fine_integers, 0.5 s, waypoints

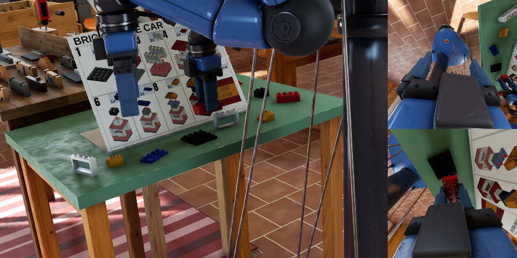R 343 -142 77, 0 -1 -100, 88 -48 1, 31. L 244 228 208, 0 -1 -100, 64 -77 1, 94. Base. Camera -377 880 460, 57 -75 -34, -82 -57 -10
34261,-14194,7738,26943,15946,-88,3058,24402,22805,20792,29432,10735,6,9400,0,0,0

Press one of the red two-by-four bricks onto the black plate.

36118,-10215,4138,25705,18024,29,38,24452,23084,20792,29494,10725,-12,9400,3,13,1
